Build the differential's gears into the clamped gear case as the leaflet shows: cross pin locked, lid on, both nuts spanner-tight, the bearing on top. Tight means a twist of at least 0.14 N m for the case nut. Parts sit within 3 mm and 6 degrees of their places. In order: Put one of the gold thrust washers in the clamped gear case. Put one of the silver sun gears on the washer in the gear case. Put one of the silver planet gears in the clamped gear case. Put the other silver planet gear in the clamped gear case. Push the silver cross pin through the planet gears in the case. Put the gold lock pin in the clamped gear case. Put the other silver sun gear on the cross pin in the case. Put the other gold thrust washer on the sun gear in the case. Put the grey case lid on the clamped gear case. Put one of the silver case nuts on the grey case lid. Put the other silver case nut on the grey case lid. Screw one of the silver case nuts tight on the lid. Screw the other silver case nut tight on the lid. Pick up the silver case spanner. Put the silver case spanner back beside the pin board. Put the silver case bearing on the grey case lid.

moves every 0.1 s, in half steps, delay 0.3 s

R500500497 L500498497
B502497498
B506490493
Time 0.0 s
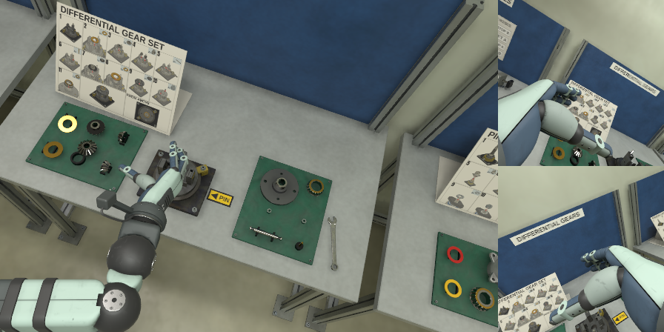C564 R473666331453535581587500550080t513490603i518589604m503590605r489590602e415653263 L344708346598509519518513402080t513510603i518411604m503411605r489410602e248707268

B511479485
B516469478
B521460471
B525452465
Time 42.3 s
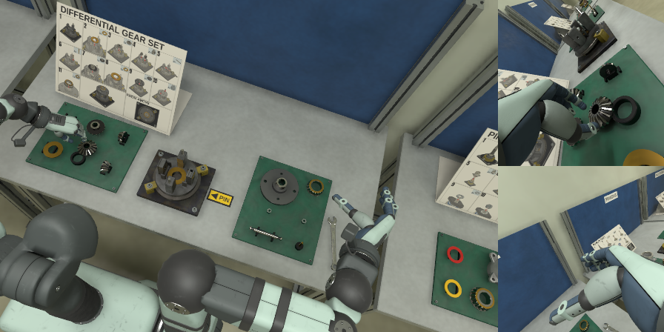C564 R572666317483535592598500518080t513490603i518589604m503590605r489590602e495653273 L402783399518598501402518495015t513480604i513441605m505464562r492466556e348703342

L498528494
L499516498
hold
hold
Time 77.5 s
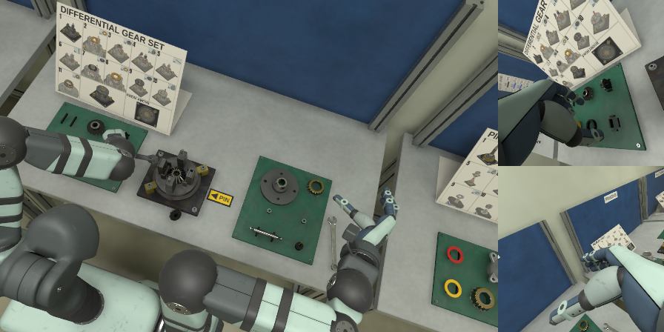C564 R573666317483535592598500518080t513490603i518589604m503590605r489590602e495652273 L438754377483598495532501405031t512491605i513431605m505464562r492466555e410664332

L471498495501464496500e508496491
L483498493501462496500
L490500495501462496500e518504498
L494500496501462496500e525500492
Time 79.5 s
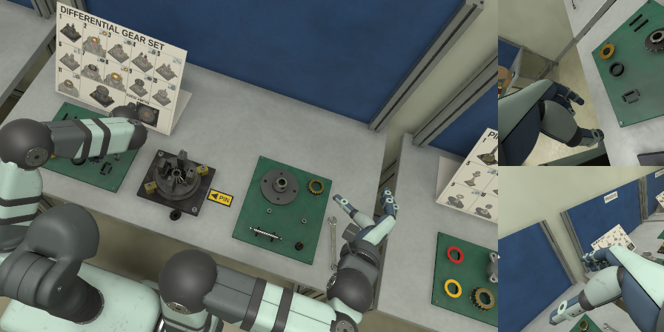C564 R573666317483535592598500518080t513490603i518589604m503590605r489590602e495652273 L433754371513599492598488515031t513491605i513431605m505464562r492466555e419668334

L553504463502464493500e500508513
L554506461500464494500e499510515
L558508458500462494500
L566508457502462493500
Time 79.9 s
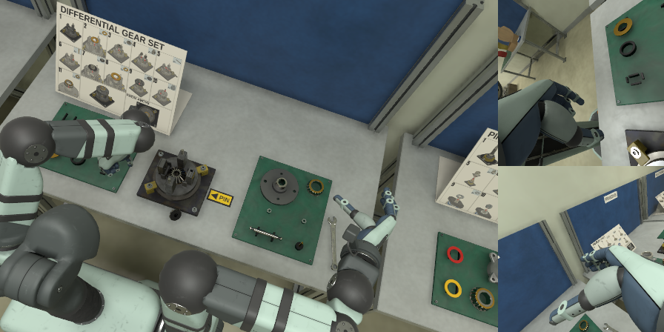C564 R573666317483535592598500518080t513490603i518589604m503590605r489590602e495652273 L445755364519598498590483541031t513491605i513431605m505464562r492466555e419670337

L576512456503468495500
L587516452503474495500
L590524453501480496500
L589532456499488496500
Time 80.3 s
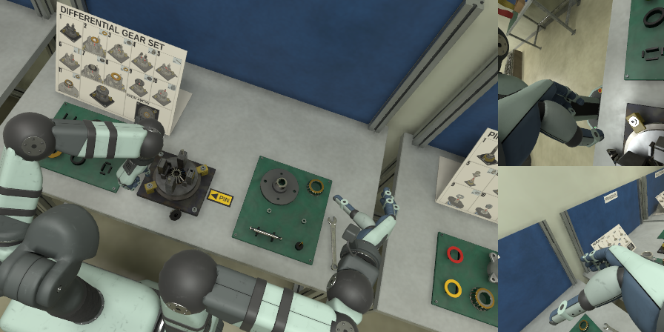C564 R573666317483535592598500518080t513490603i518589604m503590605r489590602e495652273 L459757355523597505575479563031t513491605i513431605m505464562r492466555e419675342

L568556469499494498500
L538580481
L512582492501498497500
L501568497
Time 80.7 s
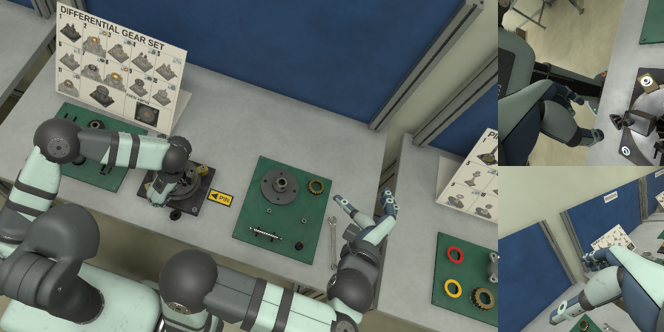C564 R573666317483535592598500518080t513490603i518589604m503590605r489590602e495652273 L478765347523597507568478570031t513491605i513431605m505464562r492466555e431685344

L497540499
L497516497
hold
hold
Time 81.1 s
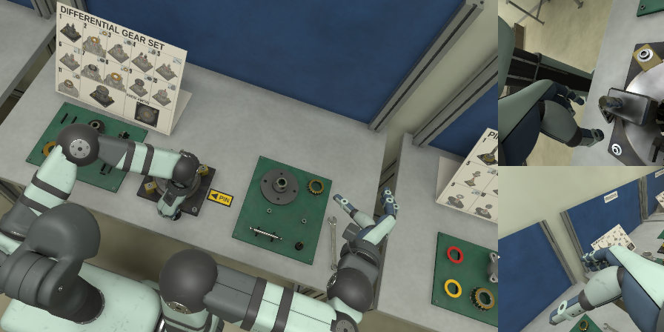C564 R573666318483535592598500518080t513490603i518589604m503590605r489590602e495652273 L480780346524597508567477571031t513491605i513431605m505464562r492466555e433694349

hold
hold
hold
L496498499
L496498499
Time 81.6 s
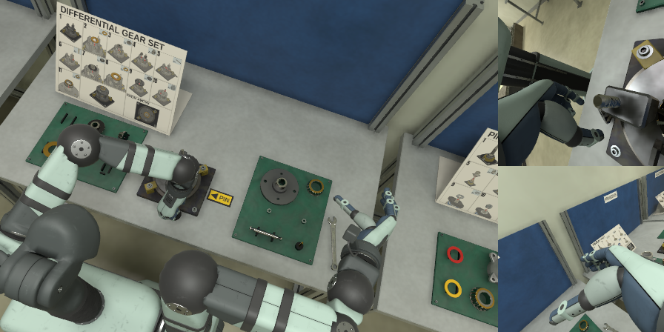C564 R573666317483535592598500518080t513490603i518589604m503590605r489590602e495652273 L480780346524597508567477571031t513491605i513431605m505464562r492466555e433694349

hold
hold
L495510497501502502500
L493522498501504502500
L493528498503504501500
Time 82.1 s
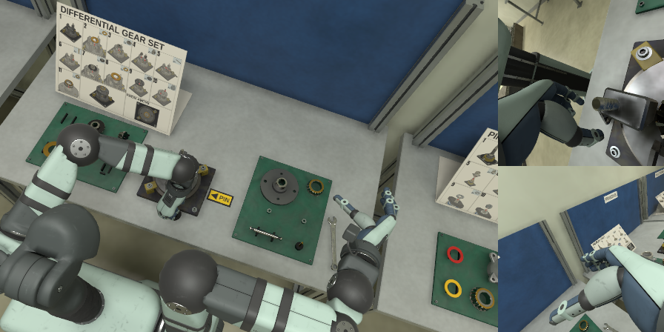C564 R573666317483535592598500518080t513490603i518589604m503590605r489590602e495652273 L480780346524597508567477571031t513491605i513431605m505464562r492466555e433694349

L495526497
L497522497
L499518498500502500500
L500516500
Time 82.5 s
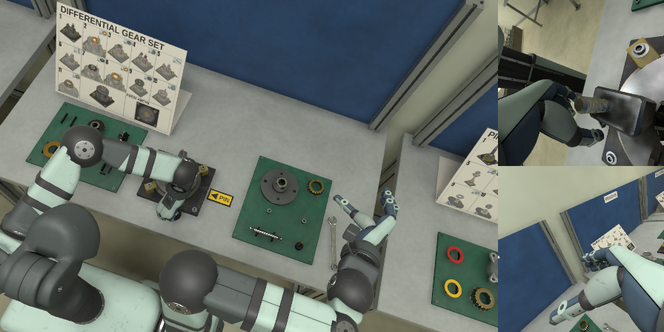C564 R573666317483535592598500518080t513490603i518589604m503590605r489590602e495652273 L479786346523597509569477569031t513491605i513431605m505464562r492466555e434697349

L502514499
L502514499
L500514500
L498508501
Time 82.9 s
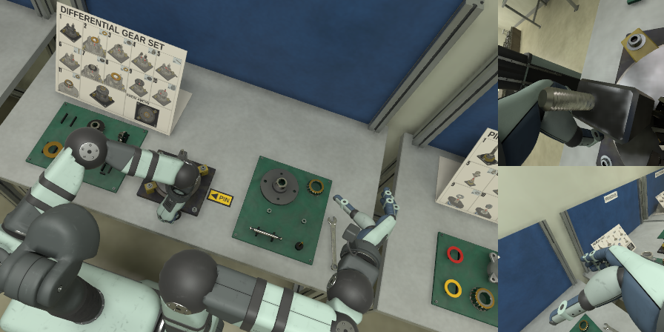C564 R573666317483535592598500518080t513490603i518589604m503590605r489590602e495652273 L479789346523597508569477568031t513491605i513431605m505464562r492466555e436699350

L497502499
hold
hold
hold
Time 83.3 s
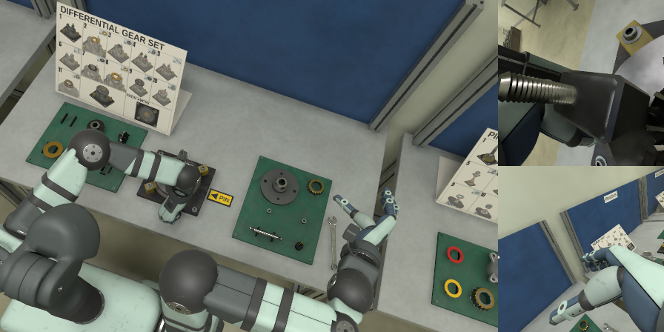C564 R573666317483535592598500518080t513490603i518589604m503590605r489590602e495652273 L480791346523597508569477568031t513491605i513431605m505464562r492466555e437701350

hold
L499498498
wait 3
Lt500496500i500503500
Lt500494500i500505500
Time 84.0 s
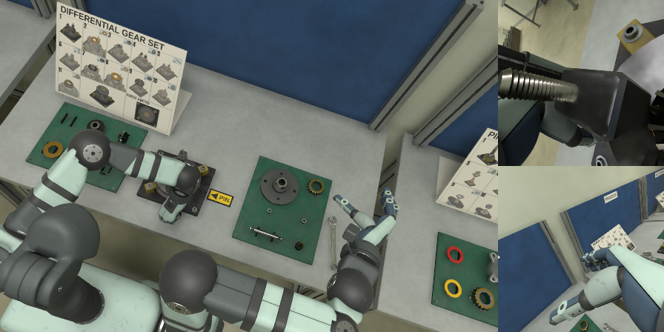C564 R573666317483535592598500518080t513490603i518589604m503590605r489590602e495652273 L480791346523597508569477568029t513490605i513432605m505464562r492466555e437701350

hold
Lt500495500i500505500
Lt500496500i500505500
Lt500496500i500505500
Lt500497500i500503500
Lt501490498i501510498m500500498r500500498
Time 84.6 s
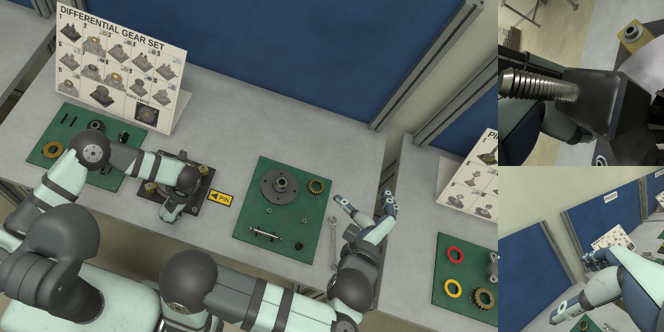C564 R573666317483535592598500518080t513490603i518589604m503590605r489590602e495652273 L480791346523597508569477568022t513485605i513437606m505464562r492466555e437701350

Lt501482496i502518496m500500497
Lt501480495i502520495r500500497
Lt501479494i502521494m500500497
Lm500500497r500500498
Lt502480495r500500498
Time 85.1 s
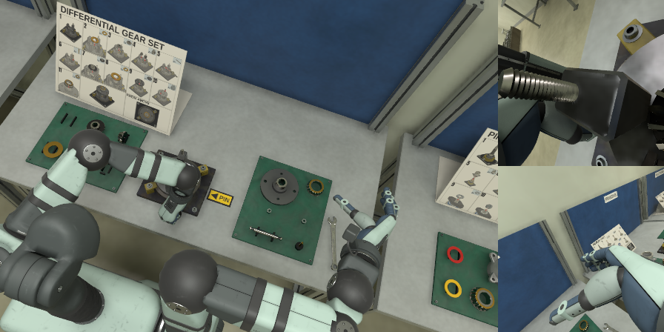C564 R573666317483535592598500518080t513490603i518589604m503590605r489590602e495652273 L480791346523597508569477568020t513483604i512438605m505463559r492466553e437701350

Lm500500497r500500498
hold
L497496499t501480495m500500498r500500498
L497490499
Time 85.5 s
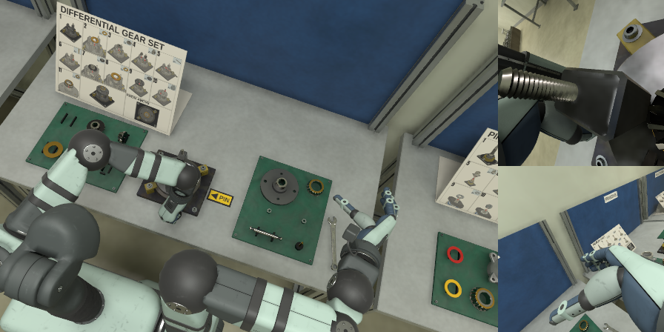C564 R573666317483535592598500518080t513490603i518589604m503590605r489590602e495652273 L480791346523597508569477568020t513483604i512438605m505463556r492466551e437701350

L497484499m500499498r500499498
L497482499
L497480499
L497478497
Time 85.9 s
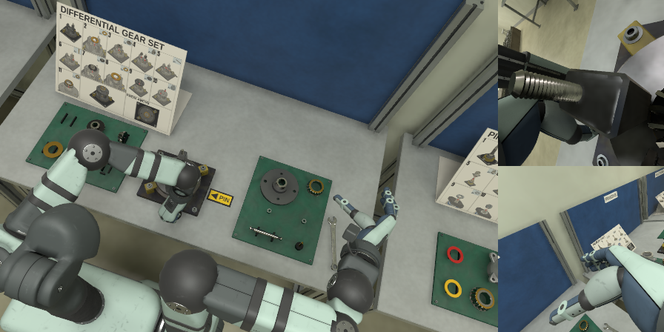C564 R573666317483535592598500518080t513490603i518589604m503590605r489590602e495652273 L480789346523597508569477568020t513483604i512438605m505463554r492466549e436700349

L497470499r500499499
L497458499
L497446499
L497440499
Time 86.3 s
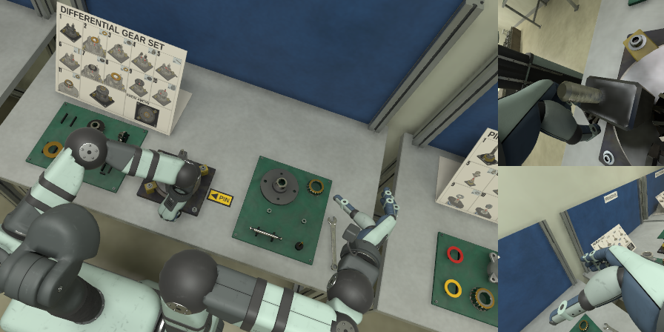C564 R573666317483535592598500518080t513490603i518589604m503590605r489590602e495652273 L480783346523597508569477568020t513483604i512438605m505462553r492465548e436697349

L497442499
L497454499
L497472499
Lt500480495
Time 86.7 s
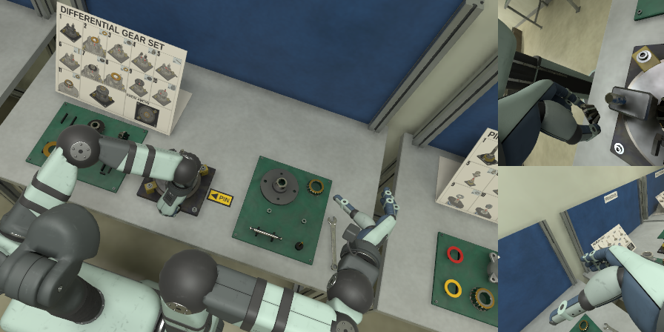C564 R573666317483535592598500518080t513490603i518589604m503590605r489590602e495652273 L480773346523597509569477568020t513483604i512438605m505462553r492464547e434690346

L497496499
hold
hold
L482496504
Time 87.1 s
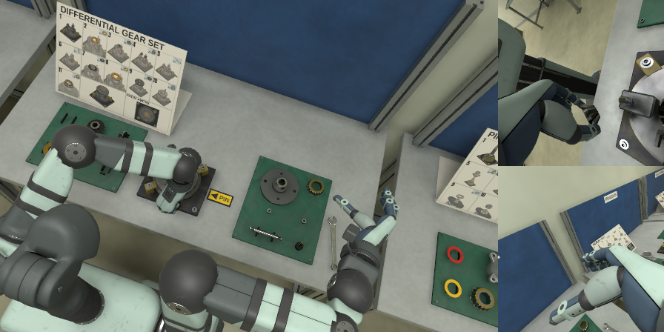C564 R573666317483535592598500518080t513490603i518589604m503590605r489590602e495652273 L480769346523597508569477568020t512483604i512438605m505462553r492464547e433688344

L465494509500502500500
L443490519500504500500
L425486527501508502500
L410486534499514503500
